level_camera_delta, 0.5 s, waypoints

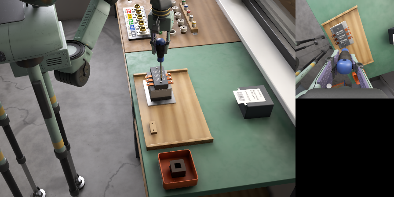R 38 734 1046, 0 100 0, 96 0 -28, 31. Base. Camera 1012, -1 69 72, 100 1 0

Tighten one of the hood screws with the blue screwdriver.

R504500498500361500491
